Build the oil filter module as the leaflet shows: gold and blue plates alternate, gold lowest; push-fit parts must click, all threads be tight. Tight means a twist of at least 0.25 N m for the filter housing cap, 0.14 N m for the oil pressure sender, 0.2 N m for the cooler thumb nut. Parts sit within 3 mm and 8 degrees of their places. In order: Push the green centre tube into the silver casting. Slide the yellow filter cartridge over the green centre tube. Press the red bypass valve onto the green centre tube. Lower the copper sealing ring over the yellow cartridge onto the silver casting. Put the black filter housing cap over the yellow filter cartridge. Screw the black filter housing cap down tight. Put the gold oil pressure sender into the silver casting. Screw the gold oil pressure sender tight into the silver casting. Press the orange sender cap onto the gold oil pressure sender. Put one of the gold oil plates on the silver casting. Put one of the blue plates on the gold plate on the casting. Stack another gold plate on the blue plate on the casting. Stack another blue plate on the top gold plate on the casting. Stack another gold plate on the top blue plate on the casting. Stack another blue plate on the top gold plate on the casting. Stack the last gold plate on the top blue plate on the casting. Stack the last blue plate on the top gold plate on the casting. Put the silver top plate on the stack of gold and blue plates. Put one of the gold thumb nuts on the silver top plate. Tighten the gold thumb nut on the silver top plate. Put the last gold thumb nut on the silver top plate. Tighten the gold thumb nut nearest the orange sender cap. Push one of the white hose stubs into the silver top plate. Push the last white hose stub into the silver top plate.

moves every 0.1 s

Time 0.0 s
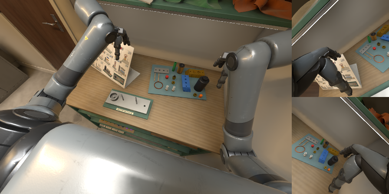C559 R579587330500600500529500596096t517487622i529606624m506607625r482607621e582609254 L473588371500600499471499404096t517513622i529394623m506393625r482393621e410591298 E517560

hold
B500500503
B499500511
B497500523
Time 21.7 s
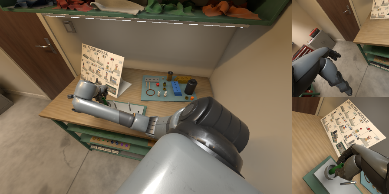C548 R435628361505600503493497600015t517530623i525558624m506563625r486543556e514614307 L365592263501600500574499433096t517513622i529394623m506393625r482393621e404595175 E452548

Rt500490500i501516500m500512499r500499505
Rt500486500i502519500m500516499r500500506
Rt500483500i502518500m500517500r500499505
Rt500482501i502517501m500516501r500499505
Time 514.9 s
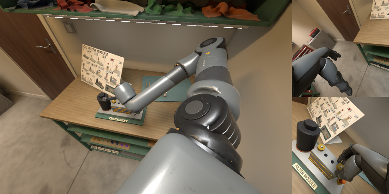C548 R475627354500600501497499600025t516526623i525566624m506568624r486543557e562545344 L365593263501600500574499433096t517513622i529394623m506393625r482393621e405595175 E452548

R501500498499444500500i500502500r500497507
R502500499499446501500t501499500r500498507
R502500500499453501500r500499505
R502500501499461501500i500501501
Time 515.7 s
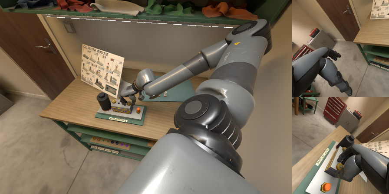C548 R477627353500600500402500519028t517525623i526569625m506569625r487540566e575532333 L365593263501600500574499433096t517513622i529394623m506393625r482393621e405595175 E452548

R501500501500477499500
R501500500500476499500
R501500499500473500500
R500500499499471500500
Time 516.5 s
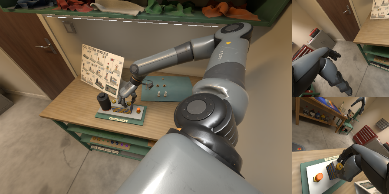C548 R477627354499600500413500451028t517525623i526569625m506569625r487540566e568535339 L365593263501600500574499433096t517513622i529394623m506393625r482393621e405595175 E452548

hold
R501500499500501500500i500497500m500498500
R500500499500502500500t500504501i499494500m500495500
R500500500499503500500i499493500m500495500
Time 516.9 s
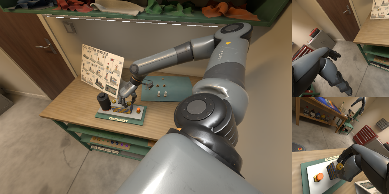C548 R477627354500600500412500452025t517525623i525566625m506567625r487540566e568535339 L365593263501600500574499433096t517513622i529394623m506393625r482393621e405595175 E452548

R500500500500505500500t500504500m500495500
R500500500500514499500t500503499i500498499m500499499
R500500500500523499500t501511497i500495498m500496498r500500498
R500501500501527500500t502518495i499492497m500493497r500500497
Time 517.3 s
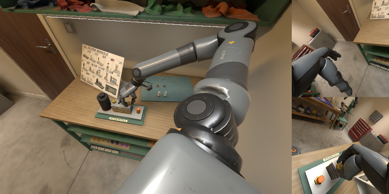C548 R477627354501600500404501471018t517529623i525562625m506564624r487540566e570533337 L365593263501600500574499433096t517513622i529394623m506393625r482393621e405595175 E452548

R500500500501527500500t502522492i499489496m500490495
R500500501500526501500t502523492i499488496m500488495r500500497
R499500501500525501500r500500497
R499499501500524500500t503522492
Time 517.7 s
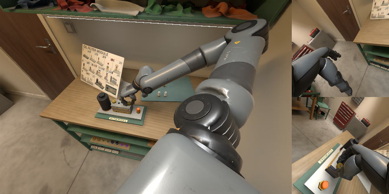C548 R477627354500600500400500509015t517531623i525561624m506563624r487540562e574532334 L365593263501600500574499433096t517513622i529394623m506393625r482393621e405595175 E452548

R499499500500524500500t503521492i499489496m500489495r500500497
R499500500500526501500t503519494i499490497m500490496
R499499500501532501500t502518494i499491497r500501497
R499499500501537501500t502517494m500491496
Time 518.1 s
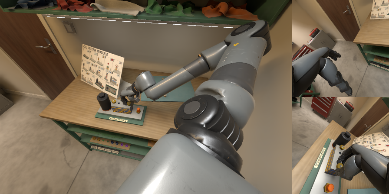C548 R476627353501600500412501547015t517531623i525561624m506564624r487541559e575533334 L365593263501600500574499433096t517513622i529394623m506393625r482393621e405595175 E452548

R499499501500543501500t502516495i499491497e488511510
R499499501500549500500t502515495i499492497r500501499
R498499501500554499500t502516495
R499499501500555499500r500501499
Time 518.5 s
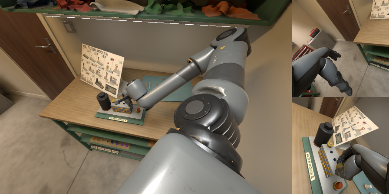C548 R476626354500600500464500593016t516530623i525561624m506563624r487542557e567540341 L365592263501600500574499433096t517513622i529394623m506393625r482393621e404595175 E452548

R499499501500555499500t503518494i499491497
R500499501500556499500e454523519
R500499501500556499500t503521493i499489497m500488496
R500499501500555499500t503522493
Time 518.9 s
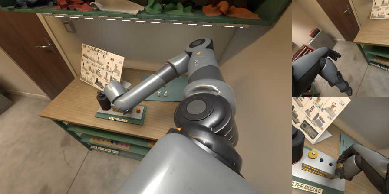C548 R476626354499600500545500589015t517530623i525561624m506563624r486542556e549550348 L365592263501600500574499433096t517513622i529394623m506393625r482393621e404595175 E452548

R500499500500542498500
R499499499500521498500t503520493i499490496m500489495
Rt503517495i499492497m500491496
R500499499499500500500t503515496i499493498m500492497
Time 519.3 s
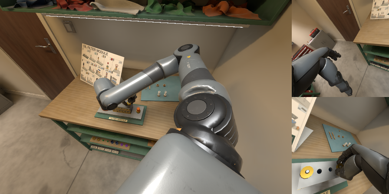C548 R476626354500600501576499565015t516530623i525560624m506563624r486542556e542554350 L365592263501600500574499433096t517513622i529394623m506393625r482393621e404595175 E452548

Rt503513496
Ri499493498
Rt502512497i500494498m500493497
Rt501508498i500495498m500495498
R499499499500499500500t500503499i500498499m500498499
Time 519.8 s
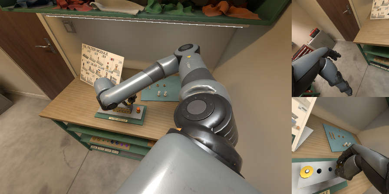C548 R476626354500600500575500566016t517530623i525561625m506563625r486542556e542554350 L365592263501600500574499433096t517513622i529394623m506393625r482393621e404595175 E452548

R499499499500498500500t500499500i500501500m500501500
R500499499500497500500t500499500i500501500m500501500
R500500499500493500500t500498500i500501500m500501500
R500500499500475500500t500498500i500502500m500502500
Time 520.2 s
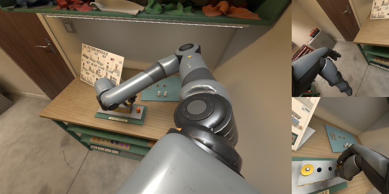C548 R476626354500600500571500570020t517528623i525564625m506566625r486542556e543553350 L365592263501600500574499433096t517513622i529394623m506393625r482393621e404595175 E452548

R500500499500456501500t500496500i501505500m500504500r500499502e529482495
R501500498500447501500t500497500i501506499r500499505
R501500498500445500500i500504500r500499505
R502500499500445500500r500499506 L501500501
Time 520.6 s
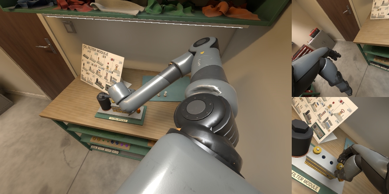C548 R476626354500600500507500600028t517525623i526569624m506569625r487541561e557546346 L365592263501600500574499433096t517513622i529394623m506393625r482393621e404595175 E452548

R501500499500444501500r500499505
R501500499499444501500r500499504
R502500499499446501500
R502500499500453501500r500500501 L499500499
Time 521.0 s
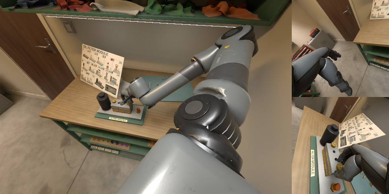C548 R476626353501600500439501579029t517524623i526570625m506569625r487540566e573535336 L365592263501600500574499433096t517513622i529394623m506393625r482393621e404595175 E452548

R501500500500461501500r500500501
R501500501499465500500
R501500501499470500500
R501500501500474501500
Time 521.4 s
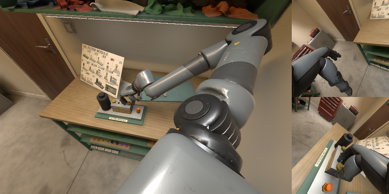C548 R477626353501600500404501528029t517524623i526570625m506569625r487540567e575532333 L365592263501600500574499433096t517513622i529394623m506393625r482393621e405595175 E452548

R501500501500476500500
R501500501500477500500
R501500500500477500500
R501500499500474500500
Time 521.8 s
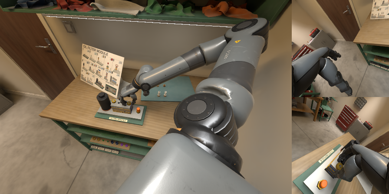C548 R477626354500600500400500493029t517524623i526570625m506569625r487540567e573531335 L365592263501600500574499433096t517513622i529394623m506393625r482393621e404595175 E452548

R501500499500471499500
R500500499499470499500
R500500500499474500500
R500500500499485500500
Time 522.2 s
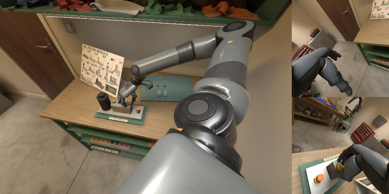C548 R477626354500600500411500454029t517524623i526569625m506569625r487540567e568534339 L365592263501600500574499433096t517513622i529394623m506393625r482393621e405595175 E452548

hold
hold
hold
R500500500500502500500t500504501i500495500m500495500
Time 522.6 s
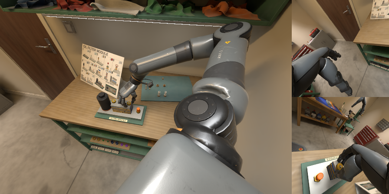C548 R477626354500600500413500450029t517524623i526569625m506569625r487540567e567534340 L365592263501600500574499433096t517513622i529394623m506393625r482393621e404595175 E452548

R500500500500503500500i499494500m500494500
R500500500500503500500t500505500i499494500m500494500
R500500499500505500500t500502499i500498499m500498499
R500500499501514500500t501512496i500495498m500495497r500500498
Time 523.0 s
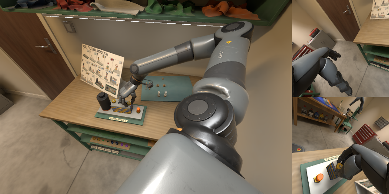C548 R477626354500600500411500455020t517527624i525563625m506564625r487540567e568534339 L365592263501600500574499433096t517513622i529394623m506393625r482393621e404595175 E452548

R501500500501523499500t502520494i499492497m500491496r500500497
R500500500500527500500t503527490i499488496m500488495r500500497
R500499500500527500500t504531488i499485495m500485494r500500497
R499499499500526500500t504526489m500488495r500500497
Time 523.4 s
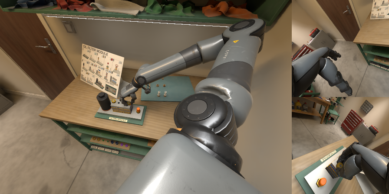C548 R477626354501600500400501490011t517534622i525561624m506561623r487540563e572531335 L365592263501600500574499433096t517513622i529394623m506393625r482393621e404595175 E452548

R498499499501524501500t504524490i499487496m500488495r500500497
R498499499501523501500t503522492i499489497m500490496r500500497 L500500500
R499499499500523501500t502518493i499491497m500492496r500500497
R499500499500525501500t502514495i499493497m500494497
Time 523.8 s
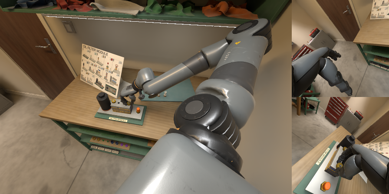C548 R477626354501600500402501521013t516533623i525562624m506562624r487540560e575531333 L365592263501600500574499433096t517513622i529394623m506393625r482393621e404595175 E452548

R498500499500531500500t502510497i500495498m500495498r500501498
R498499500500537500500t502510497
R498499500500543501500t503514496i499493498m500493497r500501499
R498499500500549501500t503517495i499492498m500491497r500501499e479515517
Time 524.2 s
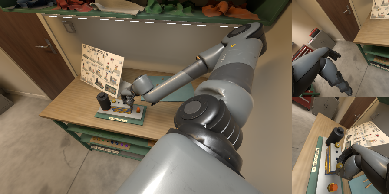C548 R476626353500600500430500571016t516531623i525563624m506564624r487541557e573535335 L365592263501600500574499433096t517513622i529394623m506393625r482393621e404595175 E452548

R498499501500554500500t504519494i499491498r500502499
R498499501500555499500i499491497m500490496
R498499501500555499500m500491496
R499499501500555499500t504517495i499492498m500492497
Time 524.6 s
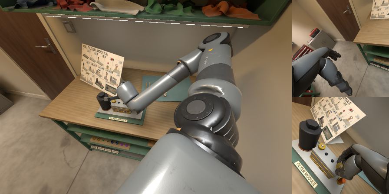C548 R476626354499600499503501600015t515531623i525562624m506563624r486543556e559544345 L365592263501600500574499433096t517513622i529394623m506393625r482393621e404595175 E452548

R499499502500556498500
R499499502500556498500e457519511
R499499501500545498500t505516495i499494498
R500499500500524498500t505515496m500493497 L501500501
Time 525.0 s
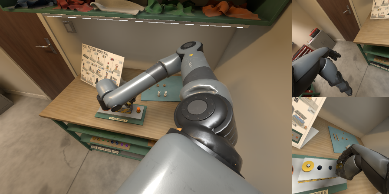C548 R476626354500600500571500570016t515530623i525562625m506564625r486543556e543552350 L365592263501600500574499433096t517513622i529394623m506393625r482393621e405595175 E452548

Rt506513496i500495498
hold
hold
Rt506516496i499494498m500492497
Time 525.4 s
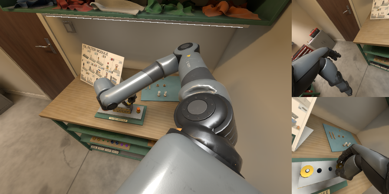C548 R476626354500600500575500566016t515530623i525562624m506564625r486543556e541553350 L366592263501600500574499433096t517513622i529394623m506393625r482393621e404595175 E452548

Rt506518494i499492497m500491496 L499500499
R500498500t506519494
Rt506518494
hold
Rt506519494m500490496
hold
Rt505516495i499493498m500492497
R500498500500499501500t502506499i500497500m500497499
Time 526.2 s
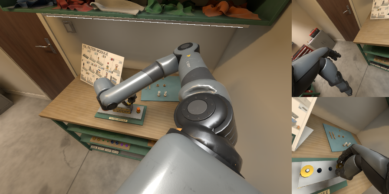C548 R476626354501600500575500566016t516531623i525562624m506564625r486543556e541553350 L365592263501600500574499433096t517513622i529394623m506393625r482393621e404595175 E452548

R500498500500496501500t500499500i500501500m500501500
R500499500500482500500t500499500i500501500m500501500
R500499499500465500500t500498500i500502500m500501500e521488497
R500499498500456500500t500498500i500502500m500502500
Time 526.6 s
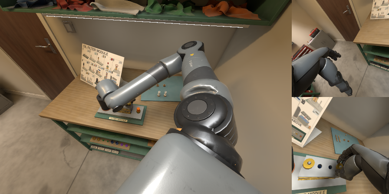C548 R476626354500600500554500584020t515528623i525564625m506566625r486543556e546550349 L365592263501600500574499433096t517513622i529394623m506393625r482393621e405595175 E452548

R501500498500455500500i500502500
R501501498500454500500
R501501498500456501500i500501500r500499502
R502500499500471501500
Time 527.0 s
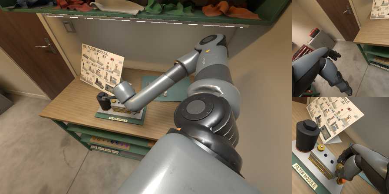C548 R476626354500600501490500599023t515527623i525566625m506568625r486543557e561543344 L365592263501600500574499433096t517513622i529394623m506393625r482393621e404595175 E452548

R501500499t501499500i500501500r500499504
Ri500501500r500499505
R500501500499500500500i500501500r500499506
Ri500501500r500499505
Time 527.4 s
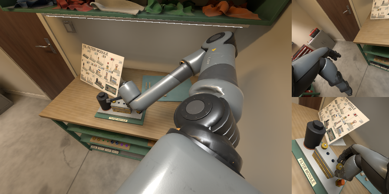C548 R476626354500600500480500598025t516526623i525567625m506568625r487541563e564542343 L365592263501600500574499433096t517513622i529394623m506393625r482393621e405595175 E452548

R501500500500500500500
Rt501502500i500498500m500497499r500500502
R500500500500501500500t501505500i500495500m500494499
R499501500500503500500r500500501
